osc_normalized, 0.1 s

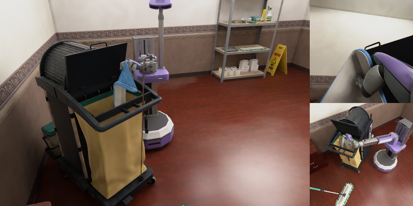R 805 -313 1185, 48 -79 -38, -34 -56 75, 8, tips 18 36 114, 23 61 122, 4 57 119, -12 48 114, -23 48 104. Camera 2171 -404 1652, -86 19 -47, 23 97 -2

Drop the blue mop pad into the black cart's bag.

[-0.002, 0.002, -0.015, 0.000, 0.000, 0.000, 1.00, 0.000, 0.000, 0.000, 0.000, 0.000, 0.000, 0.000, 0.000, 0.000, 0.000, 0.000, 0.000, 0.000, 0.000, 0.000]
